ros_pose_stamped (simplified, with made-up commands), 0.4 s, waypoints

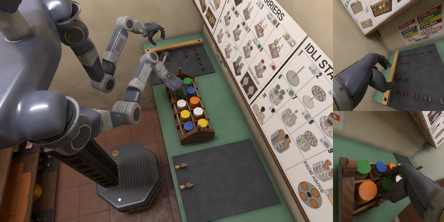R 456 130 97, 11 -11 -99, 73 -67 15, 43, tips 14 19 124, 24 76 125, 7 77 125, -10 42 56, -22 42 51. L 425 457 191, 26 5 -96, -84 -47 -25, 45, tips 15 -17 124, 24 -77 125, 6 -77 125, -10 -41 66, -22 -39 59. Base. Camera 308 -485 944, 6 52 -85, 97 -22 -6
right_pose: {position: {x: 0.4561, y: 0.1305, z: 0.0972}, orientation: {x: 0.912, y: 0.403, z: 0.028, w: 0.071}}
right_gripper: {position: 0.0428}
right_thumb: {thumb_x: 0.0143, thumb_y: 0.0186, thumb_z: 0.1242}
right_index: {index_x: 0.0237, index_y: 0.0762, index_z: 0.1254}
right_middle: {middle_x: 0.0066, middle_y: 0.0767, middle_z: 0.1254}
right_ring: {ring_x: -0.0104, ring_y: 0.0424, ring_z: 0.0562}
right_little: {little_x: -0.0219, little_y: 0.0420, little_z: 0.0511}
left_pose: {position: {x: 0.4246, y: 0.4575, z: 0.1909}, orientation: {x: -0.852, y: 0.506, z: -0.102, w: 0.087}}
left_gripper: {position: 0.0450}
left_thumb: {thumb_x: 0.0147, thumb_y: -0.0170, thumb_z: 0.1238}
left_index: {index_x: 0.0236, index_y: -0.0767, index_z: 0.1251}
left_middle: {middle_x: 0.0063, middle_y: -0.0773, middle_z: 0.1251}
left_ring: {ring_x: -0.0100, ring_y: -0.0406, ring_z: 0.0664}
left_little: {little_x: -0.0217, little_y: -0.0395, little_z: 0.0595}
base: {forward: 0.0000, left: 0.0000, turn_left: 0.000}

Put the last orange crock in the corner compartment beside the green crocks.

right_pose: {position: {x: 0.4555, y: 0.1303, z: 0.0954}, orientation: {x: 0.912, y: 0.403, z: 0.027, w: 0.071}}
right_gripper: {position: 0.0507}
right_thumb: {thumb_x: 0.0143, thumb_y: 0.0146, thumb_z: 0.1242}
right_index: {index_x: 0.0237, index_y: 0.0802, index_z: 0.1254}
right_middle: {middle_x: 0.0066, middle_y: 0.0796, middle_z: 0.1254}
right_ring: {ring_x: -0.0104, ring_y: 0.0414, ring_z: 0.0582}
right_little: {little_x: -0.0219, little_y: 0.0410, little_z: 0.0521}
left_pose: {position: {x: 0.4248, y: 0.4574, z: 0.1910}, orientation: {x: -0.852, y: 0.506, z: -0.102, w: 0.088}}
left_gripper: {position: 0.0453}
left_thumb: {thumb_x: 0.0148, thumb_y: -0.0167, thumb_z: 0.1238}
left_index: {index_x: 0.0236, index_y: -0.0768, index_z: 0.1250}
left_middle: {middle_x: 0.0063, middle_y: -0.0774, middle_z: 0.1251}
left_ring: {ring_x: -0.0100, ring_y: -0.0407, ring_z: 0.0665}
left_little: {little_x: -0.0215, little_y: -0.0395, little_z: 0.0595}
